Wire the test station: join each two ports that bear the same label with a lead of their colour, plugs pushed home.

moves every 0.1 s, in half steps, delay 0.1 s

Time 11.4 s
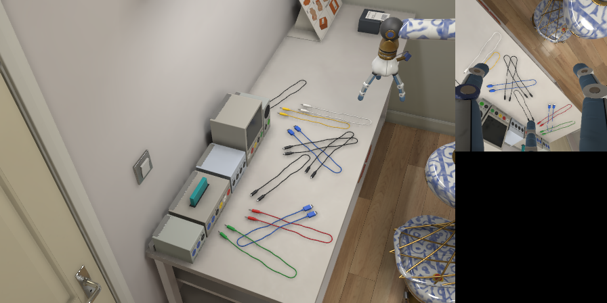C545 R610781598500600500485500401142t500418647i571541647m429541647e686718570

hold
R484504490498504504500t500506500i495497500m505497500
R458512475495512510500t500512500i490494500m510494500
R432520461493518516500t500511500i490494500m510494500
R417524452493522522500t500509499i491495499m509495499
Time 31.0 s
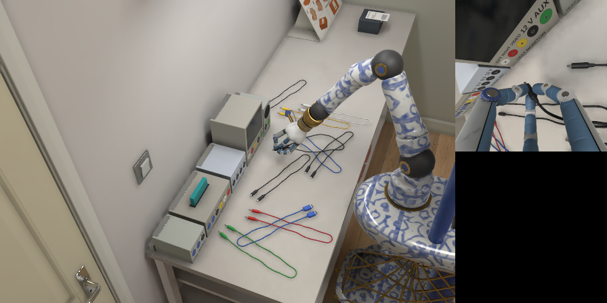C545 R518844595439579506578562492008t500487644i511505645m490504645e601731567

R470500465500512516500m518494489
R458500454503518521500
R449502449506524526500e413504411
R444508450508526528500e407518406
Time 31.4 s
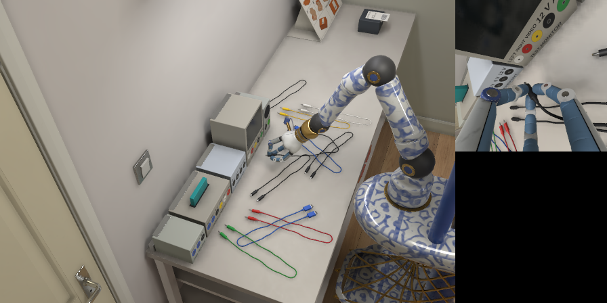C545 R510845586430570514568571484008t500487644i511505645m490505645e593731560

R442516457509526526500i481494489e405534410
R443528473511526525500i481495489e404552419
R447532487511522522500m518495489e411560429
R460532500507514515500e431556446
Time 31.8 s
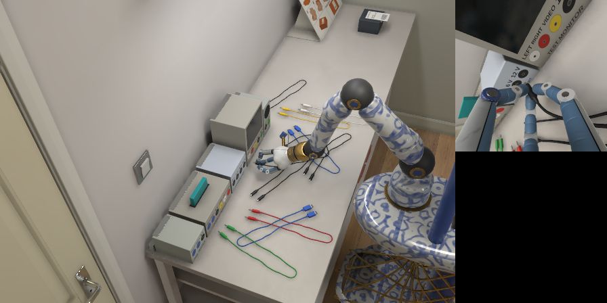C545 R498849579422555531551584479008t500487644i511505645m490505645e573737542

R475524505502506509500e456540467
R490512503
R497504500501502502500
R500500500t500506497
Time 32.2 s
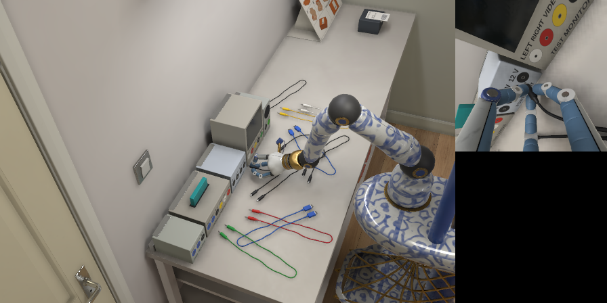C545 R493853580421550536545587479008t500487644i510505645m490505645e563746534

hold
Ri481495489
hold
R498500501499500498500
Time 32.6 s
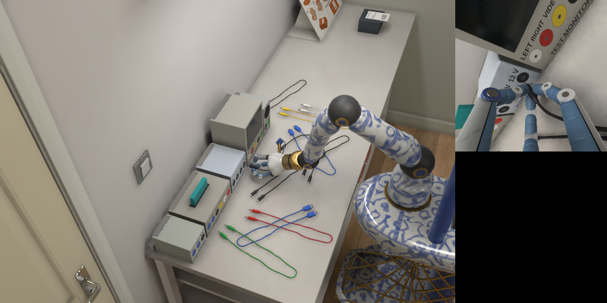C545 R493853580421550537545587479008t500487644i510505645m490505645e563746534

R493500504497502497500m519494489
R490500506499502496500i480495489e498502488
R488500505499502496500e496504483
R488500505e495504485
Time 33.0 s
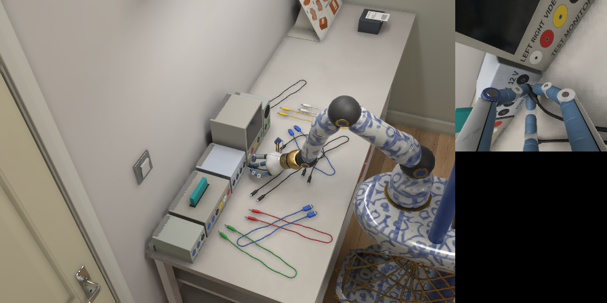C545 R492853581423552537547586478008t500487644i510505645m490505645e563746533

R490500506e494506490
R491500505i480494488e494506490
R493500504e495506488
R493500504t500505497e497504490
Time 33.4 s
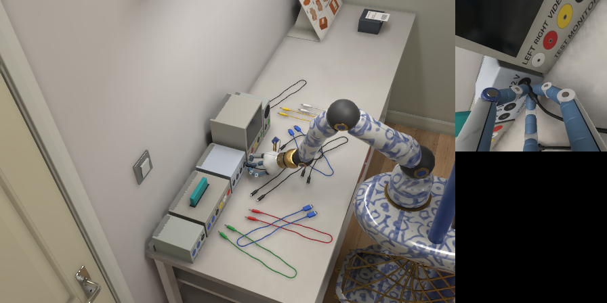C545 R490853582423552537547585477008t500487644i510506645m490505645e562747530

Ri480495489m519494489e498502494
R496498501500500500500t500505498i481495489
R496498501m519494489
hold
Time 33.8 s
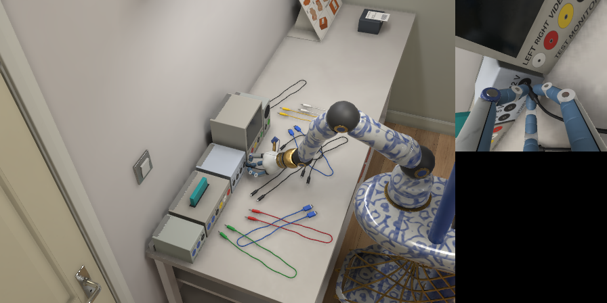C545 R489853582424553537548585477008t500487643i510506645m490506645e561748529

Ri480494488
Rt500504498
R494500502t500509495i474491482m524491483
R491500505t500512494i471489479m527489480e495504497
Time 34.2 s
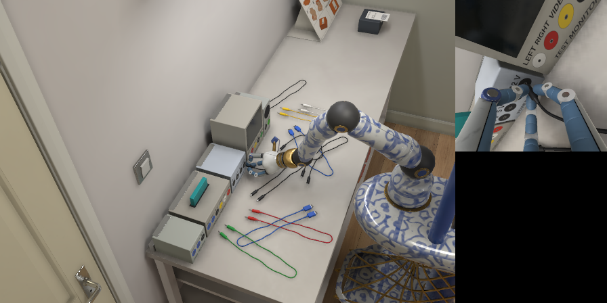C545 R489853582424553537548585477008t500488644i510506645m491506645e561748529

R487500506t500512494e492508491
R482500507t500511494i471488478m528488479e491510489
R484502509i472488480m527488480e492510494
Rt500509495e495508497
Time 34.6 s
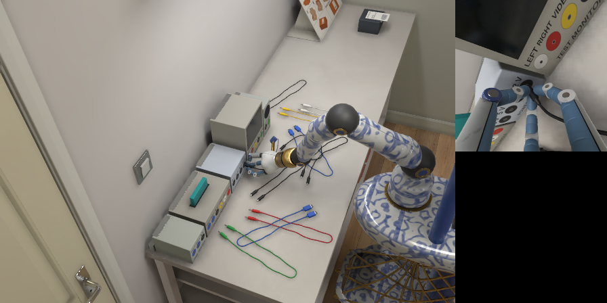C545 R488853583424553537548585477007t500490642i510508645m491507645e560749527

hold
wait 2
R493500504t500505498i482492489m517492489
R498500501t500501500i497498499m503498499e498502491
Rt500499500i501500500m499500500e497504490
